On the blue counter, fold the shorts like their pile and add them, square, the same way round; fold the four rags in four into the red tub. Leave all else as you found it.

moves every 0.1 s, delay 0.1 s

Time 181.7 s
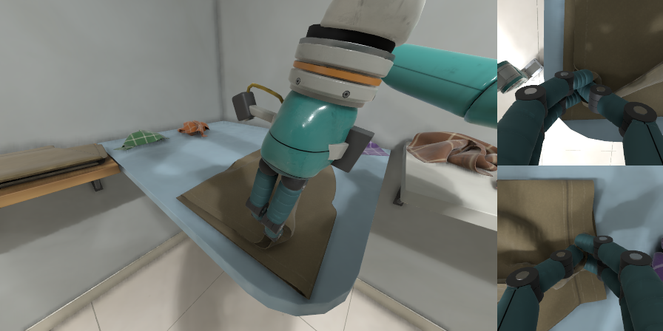C524 R552532382469578554568479570000t500495646i512503647m488507648e587505281 L508537284480596517564500577000t500506646i512504645m488496648e455447292 E500525

R514504499504500503500 L508502489504500505500
R514503499504500502500 L508502489504500505500
R514504500504500502500 L508502489505500506500
R511503500504500502500 L507501491504500505500
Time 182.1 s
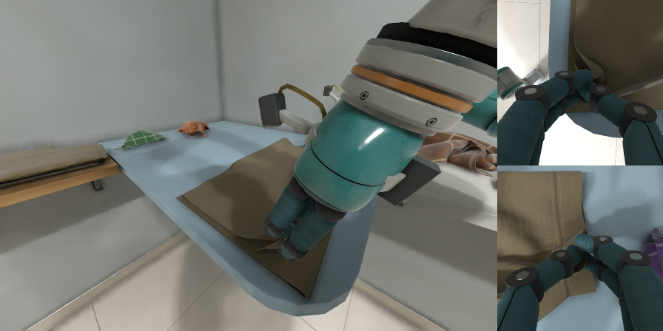C524 R558534382466574558569477569000t500495646i512503647m488507647e591508277 L511538279471593524564500577000t500506646i512504645m488496648e466447289 E500525

R508503500503500502500 L505501494502500503500
L502500497
L500500499
R500500500
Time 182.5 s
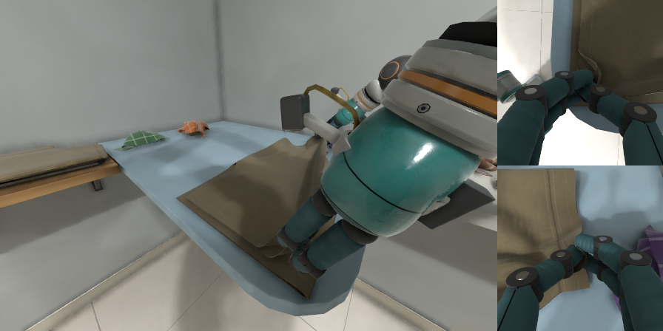C524 R561535382464571561569477568000t500495646i512503647m488507647e593510274 L513538277468591527564500577000t500506646i512504645m488496648e473447287 E500525

hold
hold
hold
hold
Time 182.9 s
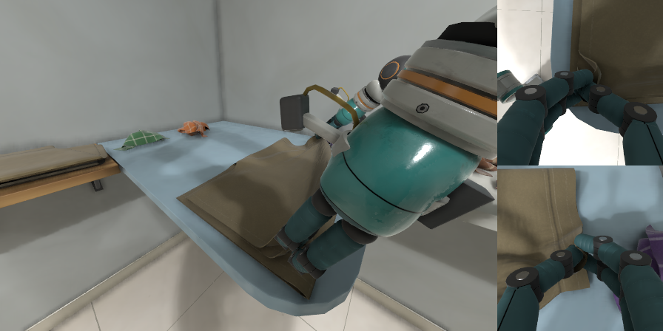C524 R561535382464571561569477568000t500495646i512503647m488507647e593510274 L513538277468591527564500577000t500506646i512504645m488496648e473447287 E500525

hold
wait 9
R501502499 L501502499501501501500
R502505499501500501500 L502504497502501502500
R503507498502499502500 L504506496503500504500
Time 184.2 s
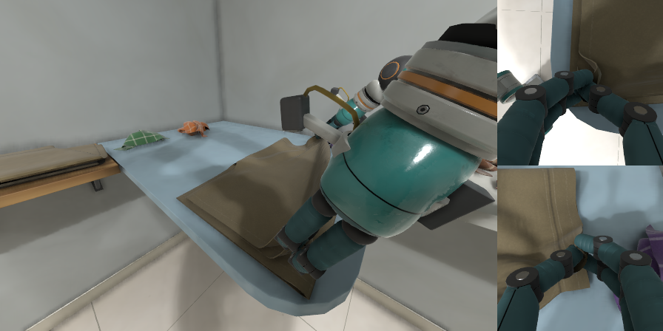C524 R561535382464571561569477568000t500495646i512503647m488507647e593510274 L513539277467591527564500577000t500506646i512504645m488496648e474447287 E500525

R504509498502499502500 L505508495504500504500
R505510498502500502500 L505509494504500504500
R504510497502500503500 L504509494504500505500
R504509497502499503500 L504509494503500505500
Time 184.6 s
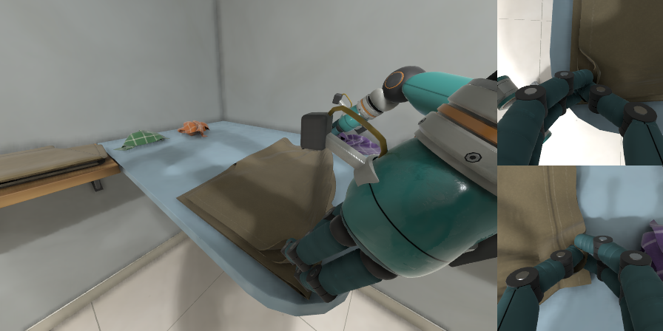C524 R563539381462568562569477568000t500495646i512503647m488507647e594513272 L515542275462587532564500577000t500506646i512504645m488496648e481450284 E500525

R504510498502499502500 L504509495503500504500
R503508499502500502500 L504508496503500503500
R502506499 L503505497502500502500
R501503499501500501500 L501502498
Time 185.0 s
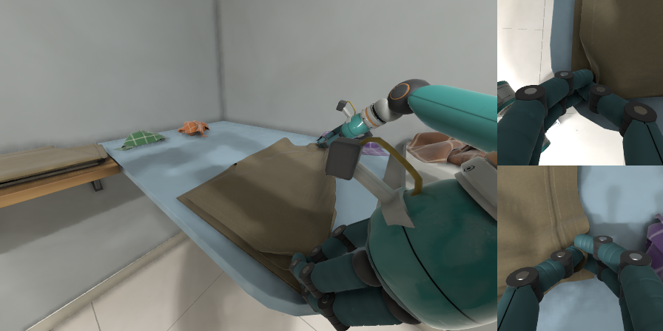C524 R565543380459565564570477568000t500495646i512503647m488507647e595516269 L517546274457582536564500577000t500506645i512504645m488496648e488454280 E500525

L500501499
R500500500
hold
hold
hold
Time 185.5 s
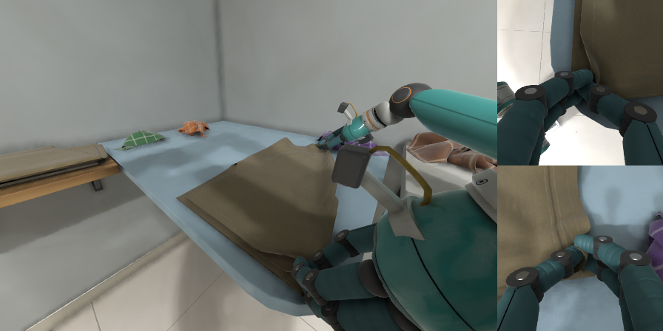C524 R565543380458564565570477568000t500495646i512503647m488507647e595517268 L517546273456582537564500577000t500506645i512504645m488496648e489455280 E500525

Rt500522485i500484490m500483490 Lt500479486i500511492m500519488
Rt500502495i500501497m500499496 Lt500498496i500492499m500501496
Rt500484499i500517500m500513499 Lt500515499i500479501m500485498
Rt500480500i500521501m500517500 Lt500519501i500482501m500481499
Rt500480501i500521501m500518501 Lt500520502i500480502m500480500
Rt500491501i500510501m500509501 Lt500510501m500490500
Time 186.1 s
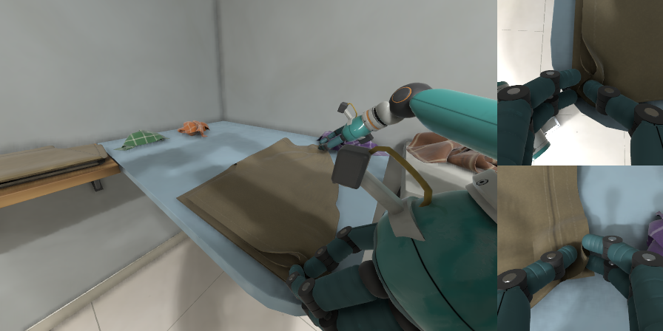C524 R565543380458564565570477568014t500484645i512514646m488515646e595517268 L517546273456582537564500577012t500516644i512489645m488486646e489455280 E500525

Ri500503500m500502500 Lt500502501m500497501
Ri500499500 Lt500499500
hold
Lm500501500
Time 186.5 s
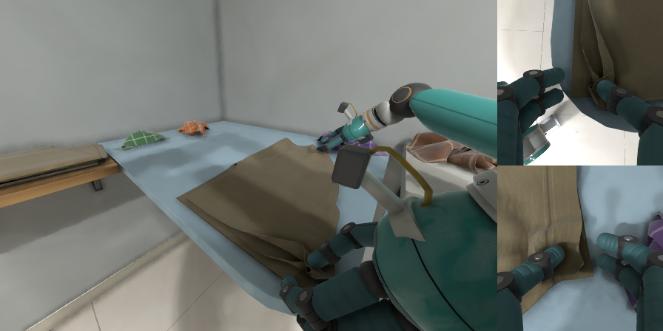C524 R565543380458564565570477568031t500476645i512524647m488523646e595517268 L517546273456582537564500577031t500524645i512477646m488476647e489455280 E500525

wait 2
R502496498499500499500t500491500i500507500m500507500 L501494498499500500500t500507500i500493500m500493500
R504490495498500498500t500481500i500515500m500515500 L502487495498500498500t500515500i500485500m500485500
R506484492498500497500t500470499i500523500m500523500 L502480497497500496500t500523500i500478500m500477500
R506481490496500496500t500473499i500526500m500527500 L501476502496500495500t500526500i500474500m500474500
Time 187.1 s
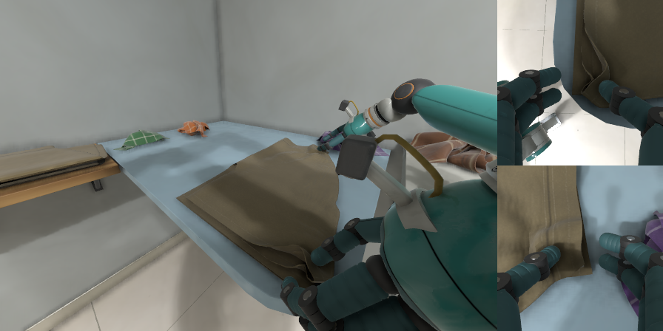C524 R566541379459565564570477568044t500468646i512529647m488529647e596516268 L518543272457583536564500577042t500530645i512471647m488471647e488453280 E500525

R501478489494500496500t500476500i500528500m500528500 L498475509495500494500t500526500i500472500m500472499
R495477490493499497500t500477500i500525500m500527500 L494476516494500493500t500527500i500472500m500477500
R492477491492499498500i500521499m500521499 L492477520494500493500i500479500m500482500
R492477490492499498500t500490500 L492477521494500493500t500511500i500488499m500488500
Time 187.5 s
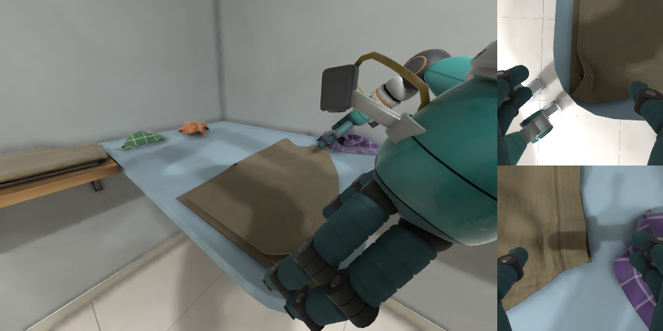C524 R566532374462572558568479570109t500435646i512561648m488562647e599512269 L517533275465589529564500577106t500562646i512438647m488439647e477445285 E500525

R492477490492499497500t500496500 L492477521494500493500t500506499m500492499
R492478490492499497500 L492477520494500493500
R491477490492499498500 L493477520494500493500i500499500
R492477490492499498500 L493477520494500494500
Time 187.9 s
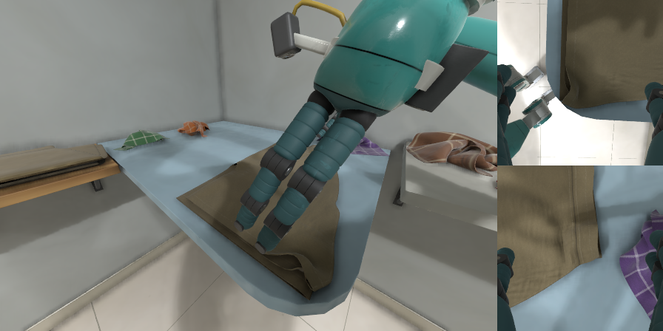C524 R563522369465580549566485573126t500425646i512574646m488574646e599505274 L513523284475595521564500577126t500575645i512427647m488427647e461440289 E500525

R492478491492499497500 L492477520494500494500
R492478491492499497500 L492477520495500493500
R492478490492500498500 L492477520495500493500
R492477490492500498500 L492477520494500493500
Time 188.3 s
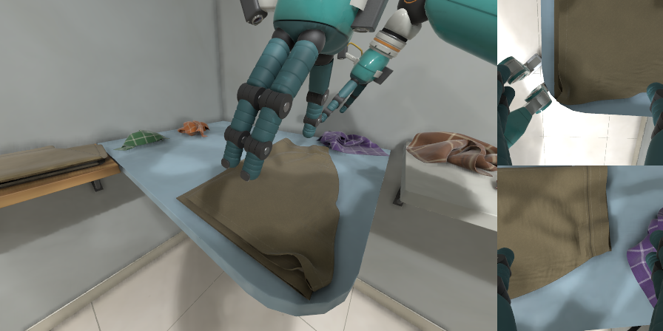C524 R559512365467587538565491576126t500425645i512574646m488574646e597497279 L510513293485598512564500577126t500576645i512426647m488426646e447437290 E500525

R491478490493499497500 L493478520494500493500
R491479491493499497500 L493479519495500493500
R493483493494499498500e496481508 L494482515496500495500
R496487494495499499500e500484505 L495487511497500497500
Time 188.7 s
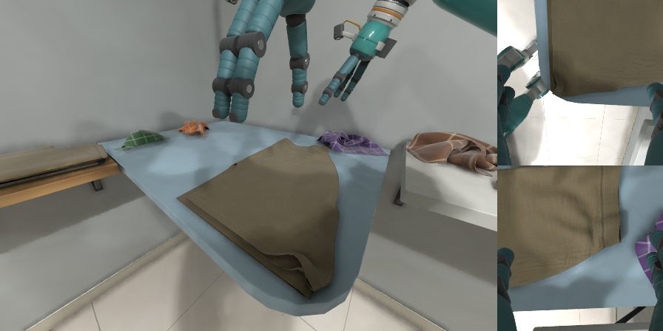C524 R555503360471591528564497577126t500425645i512574646m488574646e594490284 L507503301496600503564500577126t500576645i512426647m488426646e436437290 E500525

R499494497e501491502 L498494506498500498500e496497499
Re500497501
R500499500
hold
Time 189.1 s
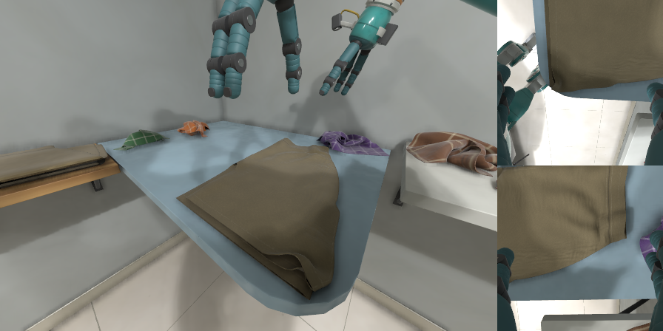C524 R554499358471593523563500577126t500425645i512574646m488574646e594485286 L506499304500600500564500577126t500576645i512426647m488426646e433436290 E500525

L500500500
hold
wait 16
R499501498500499499500t500504500i500495500m500495500 L498500501500504500500t500495500i500504500m500504500
R497501496500498499500t500512500i500487500m500487500e503497500 L495501502500508500500t500487500i500512500m500512500
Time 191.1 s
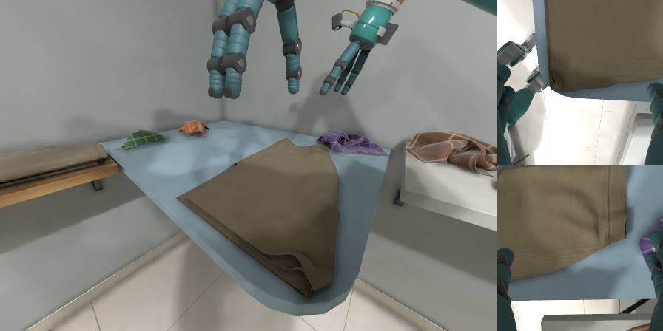C524 R554499358471593523563500577126t500425646i512574646m488574646e594485286 L506499304500600500565500576126t500576645i512426647m488426646e433436290 E500525

R495501493499496498500t500512500i500488500m500488500e505496499 L492501503500513500500t500487500m500512500
R494501491499495497500t500510500i500489500m500488500e504496499 L491501504500517500500t500489500i500511500m500511500
R493501490499495497500t500507500i500489500m500488500e503496499 L490501504500518500500t500493500i500511500m500511500
R493500490499495498500t500506500i500488500m500488500e503495500 L490501504500518500500t500495500i500511500m500511500
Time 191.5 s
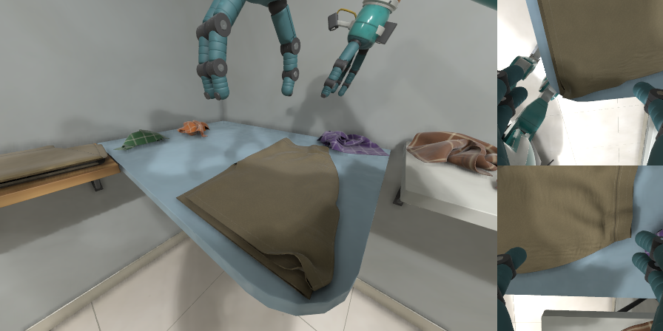C524 R552500355474594521558498581104t500438646i512559647m488559647e595484285 L502500306500600500580500560104t500561645i512440647m488440647e430438290 E500525

R493501490499495498500t500506500i500489500m500488500e503496500 L490502504500518500500t500495500i500511500m500511500
R494502490498495497500t500506499i500490500m500495500e503496500 L490502504500519500500t500495500i500511500m500511500
R494501490499494497500t500507499i500495500m500495500e502495500 L490501504500519500500t500493500i500504500m500505500
R493501490499494498500t500508500i500496500m500496500e502496500 L490501504500518500500t500492500i500504500m500505500
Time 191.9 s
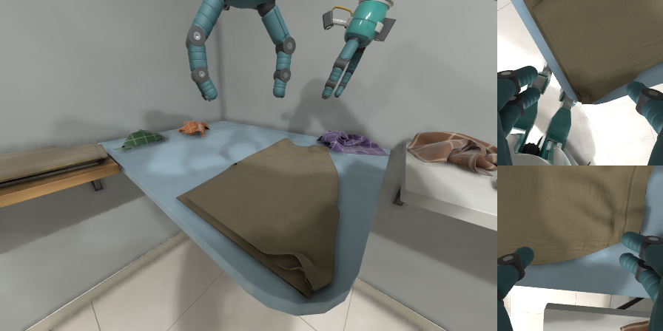C524 R549500350476596517552498586084t500446646i512546647m488547647e597482285 L498500307500600500594501535084t500555646i512453647m488453647e426440290 E500525

R493501490499495498500i500499500m500499500e502495500 L490501505501518500500t500491500i500503500
R494502491498495497500t500505501i500492500m500493500e502495500 L490502504500518500500t500499500i500504500m500504500
R493501491499495497500t500501500i500499500m500498500e501494501 L490500504500518500500t500490500i500512499m500512499
R493502490499495497500t500503500e502495500 L489502504500519500500t500498500i500501500m500501500
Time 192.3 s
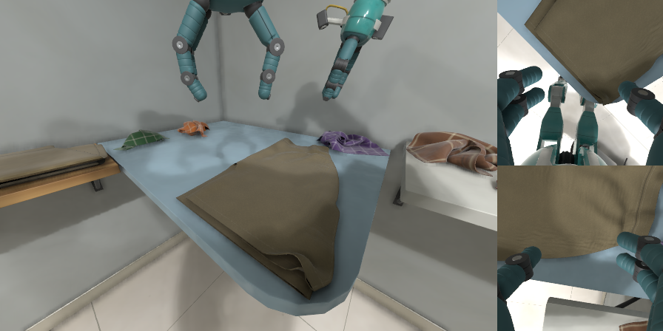C524 R546501346479597514544497590072t500453646i512542647m488543647e598480285 L494501309500600500600500508073t500547646i512457647m488457647e422441289 E500525

R493501490499495498500i500499500m500498500e502494500 L490502504500519500500t500498500i500501500m500501500
R494501490499495498500t500512499i500490499m500490499e501494500 L490501504500518500500t500501500i500495500m500495500
R494501490499494497500t500501500i500499500m500499500e500494501 L490501505500518500500
R493501490499494497500i500503500m500503500e500494501 L490502504500519500500i500498500m500497500
